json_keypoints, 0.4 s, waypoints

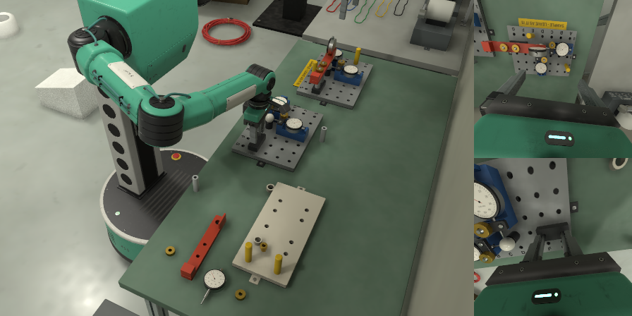R 501 -37 69, 0 0 -100, 12 -99 0, 48. L 551 502 272, 0 0 -100, 0 100 0, 110. Base. Camera 1019 -975 1028, -38 60 -71, 85 53 0
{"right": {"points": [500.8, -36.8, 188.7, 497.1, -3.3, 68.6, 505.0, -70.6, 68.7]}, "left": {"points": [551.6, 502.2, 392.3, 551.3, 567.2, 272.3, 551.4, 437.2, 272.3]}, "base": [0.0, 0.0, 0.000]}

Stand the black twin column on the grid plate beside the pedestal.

{"right": {"points": [501.2, -36.0, 182.6, 498.0, -9.1, 62.4, 504.1, -64.7, 62.9]}, "left": {"points": [550.7, 501.5, 393.1, 550.5, 566.6, 273.2, 550.6, 436.6, 273.1]}, "base": [-0.1, 0.0, 0.000]}
